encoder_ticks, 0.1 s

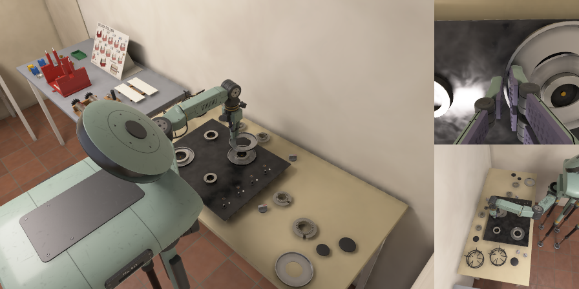R joints -67 109 92 76 71 93 -9, 749 278 930, 0 0 -100, 0 -100 0, 6. Torso joints 616. Base. Camera -92 -636 1972, 47 58 -66, 73 -68 -8
1280,3283,3092,2917,2860,3103,1945,6,616,0,0,2048

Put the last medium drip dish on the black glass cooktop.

1253,3275,3098,2865,2872,3112,2024,0,616,0,0,2048
